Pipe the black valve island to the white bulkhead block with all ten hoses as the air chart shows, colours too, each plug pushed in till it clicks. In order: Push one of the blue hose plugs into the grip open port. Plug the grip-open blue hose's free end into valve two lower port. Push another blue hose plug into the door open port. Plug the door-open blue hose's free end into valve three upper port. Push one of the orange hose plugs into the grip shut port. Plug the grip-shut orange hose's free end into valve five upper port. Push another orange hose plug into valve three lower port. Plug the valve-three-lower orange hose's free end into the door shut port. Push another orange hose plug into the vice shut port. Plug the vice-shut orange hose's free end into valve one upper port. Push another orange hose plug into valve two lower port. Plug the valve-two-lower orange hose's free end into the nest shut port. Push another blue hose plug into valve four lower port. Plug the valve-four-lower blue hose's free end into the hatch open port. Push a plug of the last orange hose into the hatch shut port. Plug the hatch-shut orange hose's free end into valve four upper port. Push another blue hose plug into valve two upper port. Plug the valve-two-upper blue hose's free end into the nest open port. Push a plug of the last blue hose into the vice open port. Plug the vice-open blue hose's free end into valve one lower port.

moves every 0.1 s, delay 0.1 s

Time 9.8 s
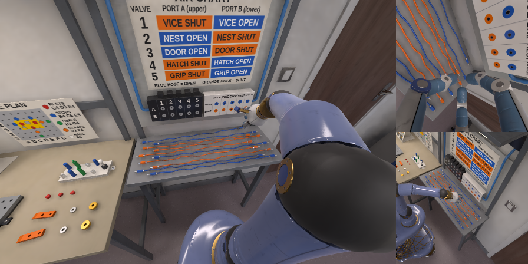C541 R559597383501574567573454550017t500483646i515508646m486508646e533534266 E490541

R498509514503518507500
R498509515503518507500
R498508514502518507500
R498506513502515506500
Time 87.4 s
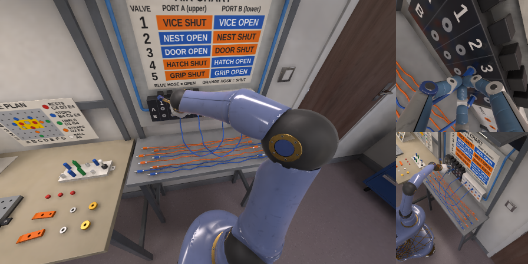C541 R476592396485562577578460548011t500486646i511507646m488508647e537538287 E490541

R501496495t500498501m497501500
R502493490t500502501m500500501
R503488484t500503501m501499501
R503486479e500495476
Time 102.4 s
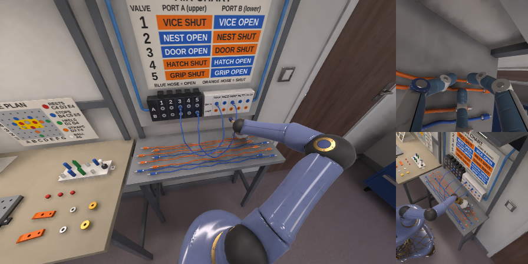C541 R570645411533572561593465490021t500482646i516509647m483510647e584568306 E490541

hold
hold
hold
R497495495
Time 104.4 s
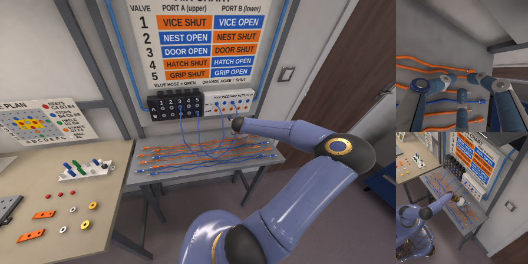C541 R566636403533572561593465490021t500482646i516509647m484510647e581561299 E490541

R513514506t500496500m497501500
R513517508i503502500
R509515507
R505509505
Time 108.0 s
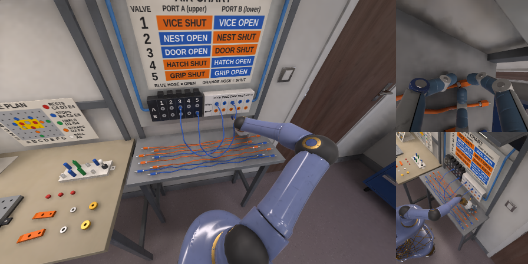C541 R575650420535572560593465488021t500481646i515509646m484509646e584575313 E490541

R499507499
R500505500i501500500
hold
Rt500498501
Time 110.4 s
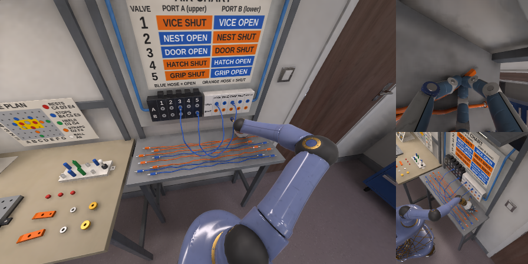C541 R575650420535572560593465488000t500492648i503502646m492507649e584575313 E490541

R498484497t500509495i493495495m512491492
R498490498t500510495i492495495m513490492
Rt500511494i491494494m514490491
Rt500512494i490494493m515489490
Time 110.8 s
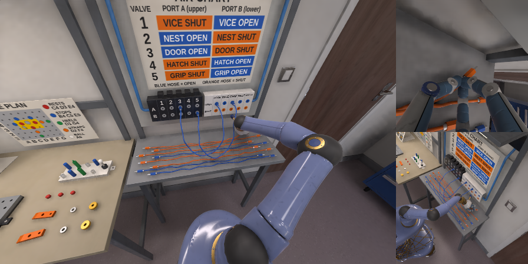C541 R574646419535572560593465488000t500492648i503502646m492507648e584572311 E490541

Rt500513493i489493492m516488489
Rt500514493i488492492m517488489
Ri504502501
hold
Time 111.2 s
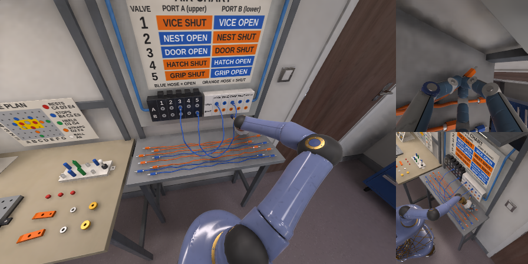C541 R574646419535572560593465488000t500493648i503503646m493507648e584573311 E490541

hold
hold
hold
hold
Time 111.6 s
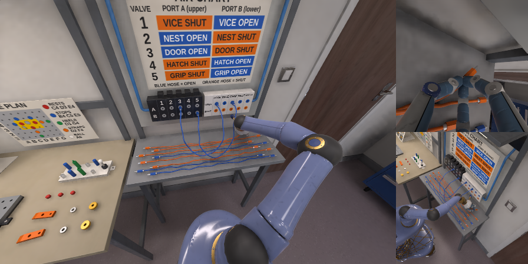C541 R574646419535572560593465488001t500493647i507506647m493507648e584573311 E490541

hold
hold
hold
hold
R505500499
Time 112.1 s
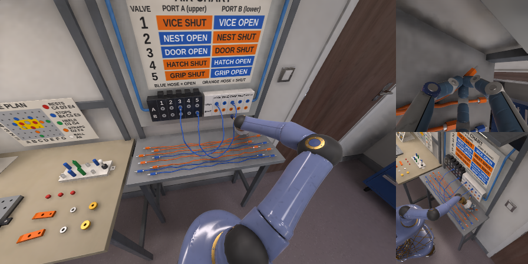C541 R574646419535572560593465488001t500493647i507506647m493507648e584573311 E490541

R510500499
R516499499
R517498500500499502500
R514496498501496505500
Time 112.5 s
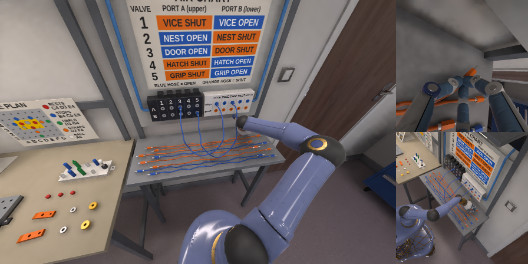C541 R579646419534572560593465488001t500493647i507506647m493507648e586573309 E490541

R510492495502494508500
R508485491503492511500
R507479488504490513500
R506473485504489514500
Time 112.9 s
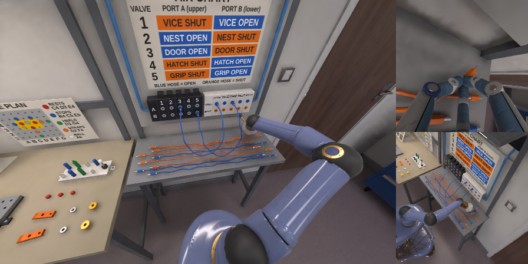C541 R583640415516574566598480498001t500493647i507506647m493507648e594574298 E490541

R503470483504489515500
R500468483504489516500
R497468484504489516500
R493468485504488516500
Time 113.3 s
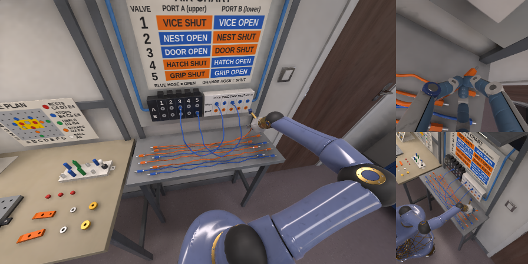C541 R582627409490570570599501512001t500494647i507506647m493507648e603580285 E490541

R490469486505488516500
R487471488505488516500e513524489
R483473490504488516500e507515494
R478474492504488516500t500512493e504509498
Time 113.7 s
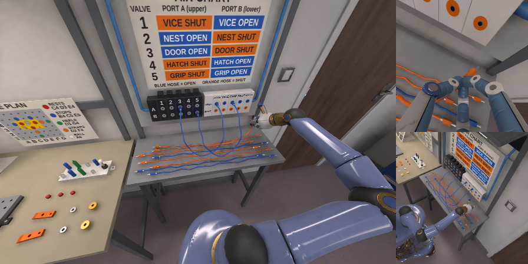C541 R577616404467562571594519527001t500494647i507506647m493507648e608588279 E490541

R475475493504488516500e503507501
R471476495504488516500e502507504
R469478496504488516500e501507506
R470482498503490514500e500505508
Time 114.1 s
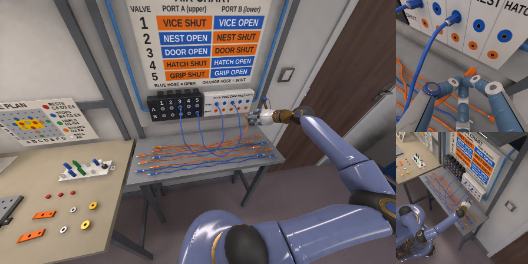C541 R566605401444548567583537543001t500494647i507506647m493507648e609590280 E490541

R474487500503492511500e500505510
R480493502502494508500e500505509
R486498503502495506500e500506508
R491501504501497504500e500504506
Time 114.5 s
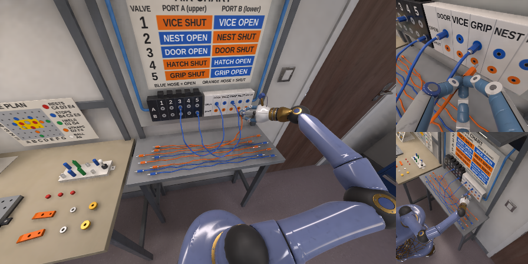C541 R556600401431537562572546552001t500494647i507506647m493507648e609591283 E490541

R495503505e499499504
R498503504e498496502
R498503503e498496501
hold
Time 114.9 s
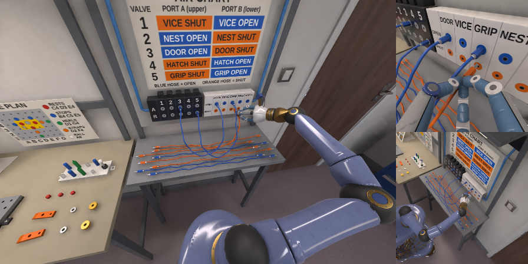C541 R554601403429535561569548554001t500494647i507506647m493507648e608591285 E490541

hold
R500500500
hold
hold
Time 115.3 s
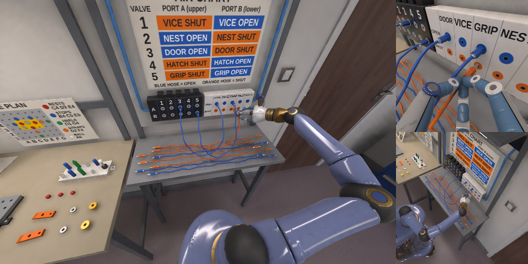C541 R554601403429535561569548554001t500494647i507506647m493507648e608591285 E490541

hold
hold
R498503503497501499500
R497505505495501499500
R497505505496501499500
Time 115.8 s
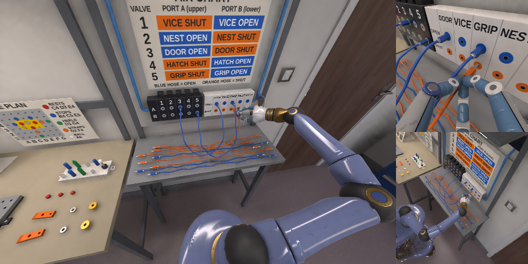C541 R553602404429537561570549552001t500494647i507506647m493507648e607589286 E490541

R498504504
R498502503
R498502503
R499502502
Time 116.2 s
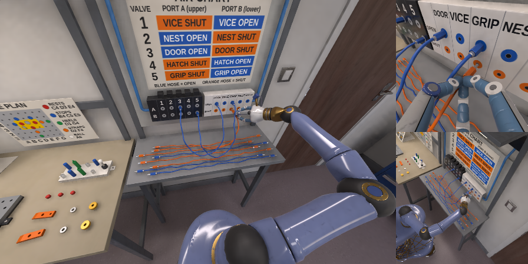C541 R552604405430539560571549551001t500494647i507506647m493507648e606589288 E490541

R499502503
R498501503
R499501503
R499500503
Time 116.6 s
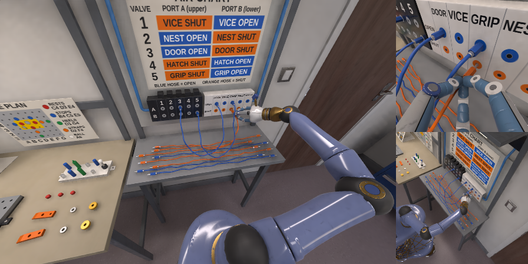C541 R552604406430539560571549551001t500494647i507506647m493507648e606589289 E490541

R499499503
R499499503
hold
hold
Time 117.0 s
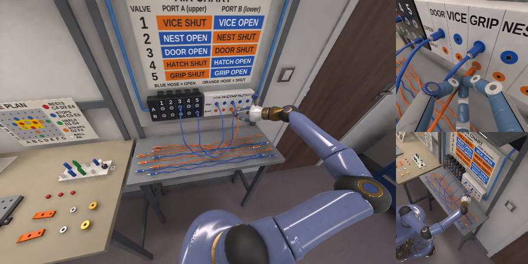C541 R552604407430539560571549551001t500494647i507506647m493507648e606589290 E490541

hold
hold
hold
R499500505
R498499509
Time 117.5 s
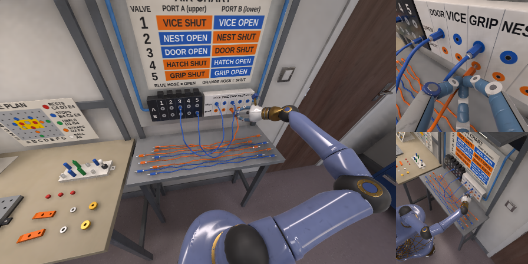C541 R552604407430539560571549551001t500494647i507506647m493507648e606589290 E490541

R497499512
R497500513
R497500514
R497501515i500498500
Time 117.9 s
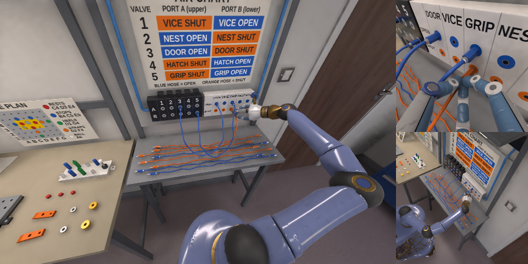C541 R551604411430539560570550551001t500493647i507505647m493507648e604589295 E490541

R497500513
R497501511i502498501
R497501505i505500502m518490489
R498501499i507501503
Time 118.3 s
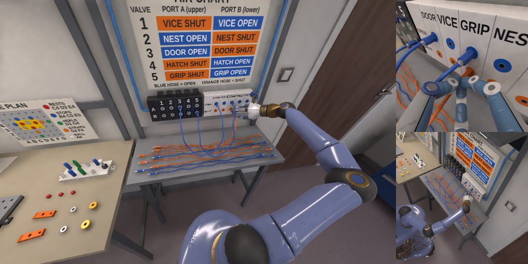C541 R551604413430539559570550551000t500493647i505503646m491503648e604589295 E490541

R499501496i504501502
R499501495i501500501
R499500496i499499500
hold
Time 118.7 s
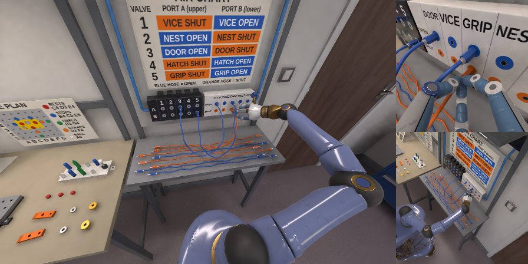C541 R552604410430539560571550550001t500494647i508505648m492504648e605589292 E490541

Ri499499499
hold
hold
hold
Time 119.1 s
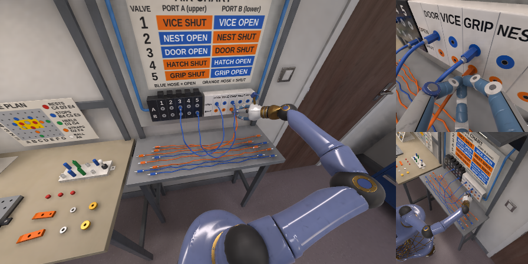C541 R552604410430539560571550550001t500494647i508505647m492504648e605589292 E490541

R499500499t500495499i502500499m499501498
R499500500t500488499i507503500m493505498
R500499499t500485499i507504500m491506497
R501499498t500486500m492504498
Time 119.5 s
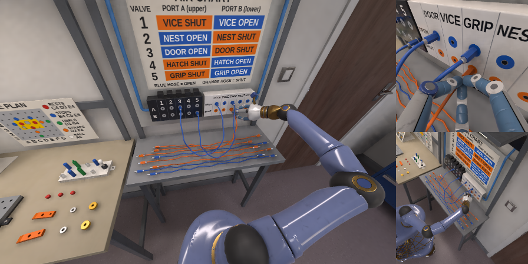C541 R552604410430539560571550550014t500485646i513507647m487508646e605589292 E490541

R504497495t500491500m497501500
R508495491m500500501
R520488480
R532482471t500499501m501499501
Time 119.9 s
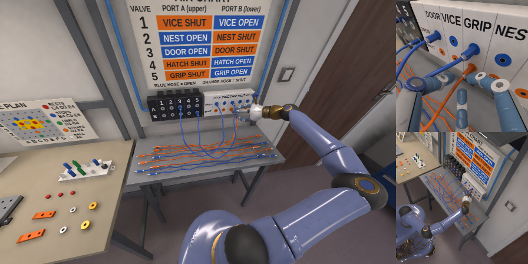C541 R554603407430539560571549550023t500477645i515509647m484510646e606588288 E490541

R533481470t500501501
R527485477t500505501
R515491487t500505501
Rt500504500
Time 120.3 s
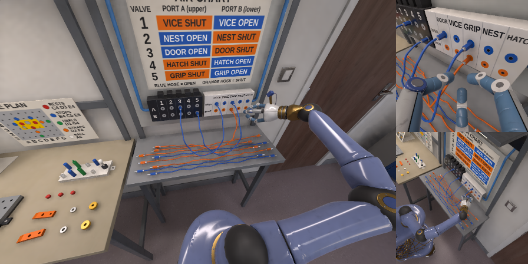C541 R567596397430539561571549550021t500479647i515509647m484509647e608587279 E490541

hold
hold
hold
hold
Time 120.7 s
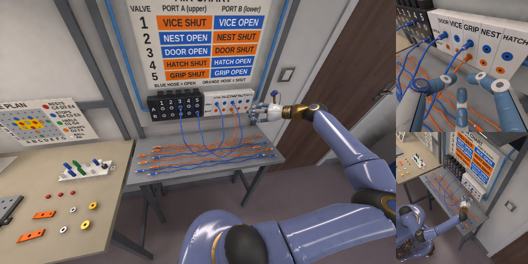C541 R567595396430539560571549551020t500482647i515509647m484509647e608587279 E490541

hold
hold
hold
hold
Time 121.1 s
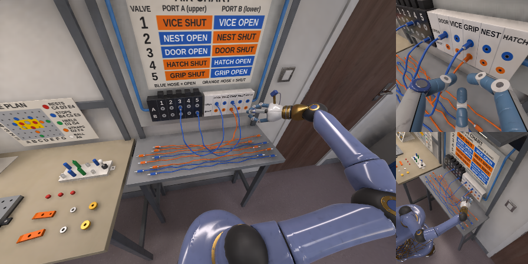C541 R567595396430539560571549551020t500482647i515509647m484509647e608587279 E490541

hold
hold
hold
hold
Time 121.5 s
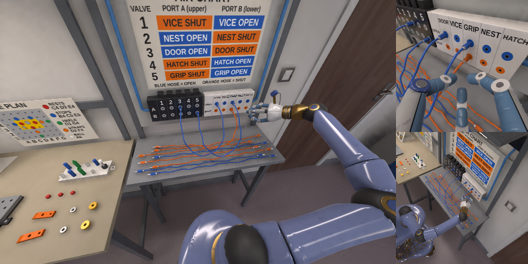C541 R567595396430539560571549551020t500482647i515509647m484509647e608587279 E490541

hold
hold
hold
hold
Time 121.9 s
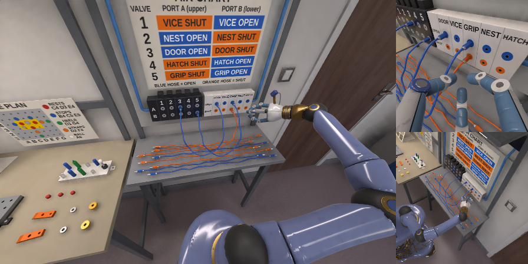C541 R567595396430539560571549551020t500482647i515509647m484509647e608587279 E490541

hold
hold
hold
hold
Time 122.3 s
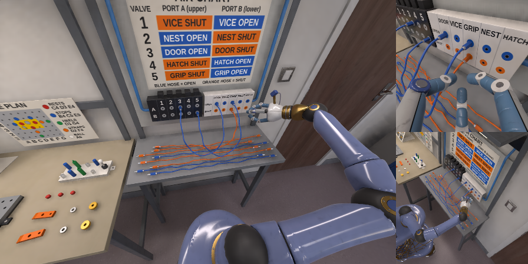C541 R567595396430539560571549551020t500482647i515509647m484509647e608587279 E490541

R499498490501498497500t500499500i502501500m499501500e502502493
R496496479503496495500t500498500m498501500
R486496470504495494500
R474499466504494493500
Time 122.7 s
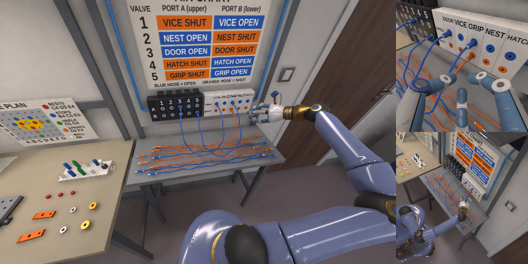C541 R566595390430540559571545554022t500481647i517510647m483509647e608587273 E490541

R464502465504493493500
R457505465504492492500
R453507468504492492500
R451508471504492493500e496493486
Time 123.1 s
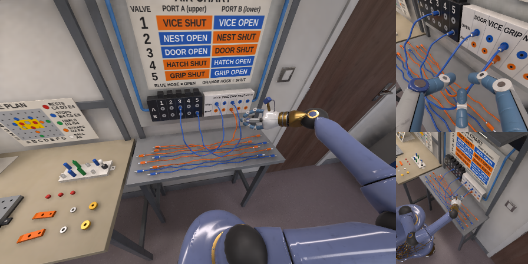C541 R548596374430545555570531564024t500480647i517510647m483510647e607582262 E490541

R450509475504492493500e496493492
R449510477504492492500e494489496
R448511479504493492500e492485500
R447511482504493493500
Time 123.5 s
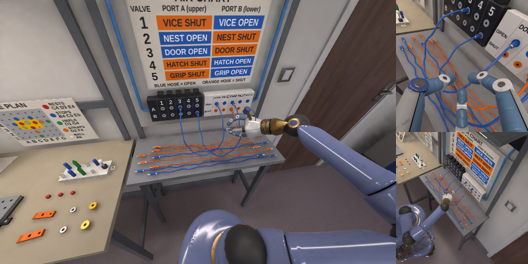C541 R530600365430549551567521572024t500480647i517510647m483510647e604577259 E490541

R446512485504492493500
R446514487505492492500
R446515490505492492500
R445515492505492492500
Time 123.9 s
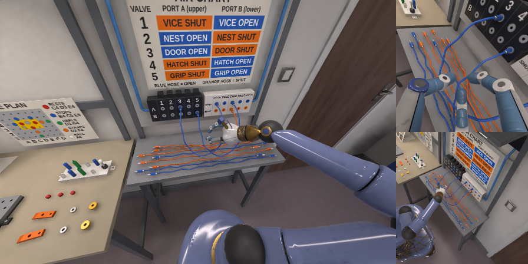C541 R505606359431554547559507580024t500480647i517510647m483510647e597566265 E490541

R445516496505491491500e470470531
R446517500506491491500e464470534
R446518504506492491500e457469536
R447519507506492491500e450470537
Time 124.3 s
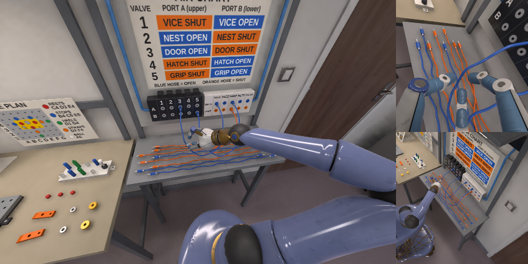C541 R485612358432560543551495586024t500480647i517510647m483510647e582553278 E490541

R448520512506491491500
R451521518507491490500
R454522524507491490500
R458523529507491490500
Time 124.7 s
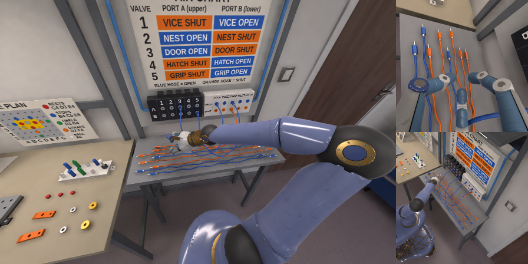C541 R464622363436566540537481591024t500480647i517510647m483510647e559545295 E490541

R466524535507492491500
R473525538507493491500
R481526538506494492500
R488526534505495494500
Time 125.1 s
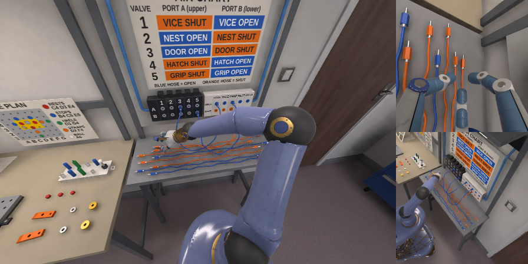C541 R451633377440570538523469592024t500480647i517510647m482510647e543550312 E490541

R493523525503497496500
R496519516
R498511508501500499500
hold
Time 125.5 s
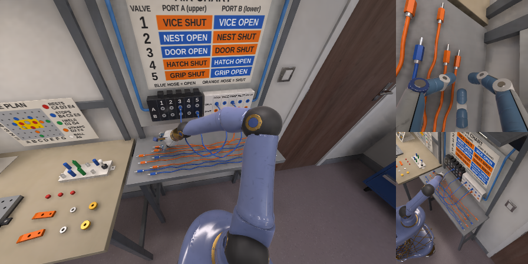C541 R448643386442572538517466592024t500480647i517510647m482510647e539555319 E490541

hold
hold
hold
hold
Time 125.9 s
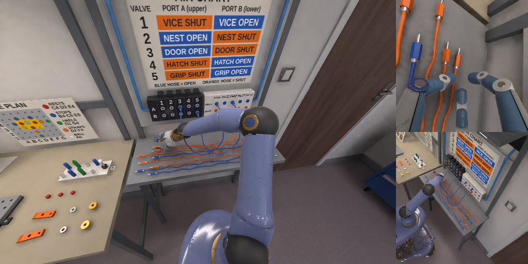C541 R448643386442572538517465592024t500480647i517510647m482510647e539555319 E490541

hold
R494501501
R488503501500501500500
R484504501500502500500
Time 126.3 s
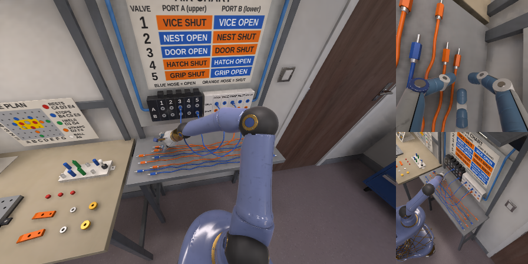C541 R446643387442572538517465592024t500480647i517510647m482510647e536555320 E490541

R483503500
R484504501e484503503
R486507502500501500500e492508509
R491508506e498511512
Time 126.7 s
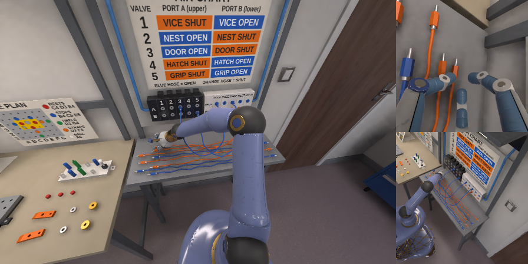C541 R440646387443572539519465592024t500480647i517510647m482510647e530557321 E490541

R496508510e500511512
R499505513e505513513
R499501516e509516515
R499500515e509516514
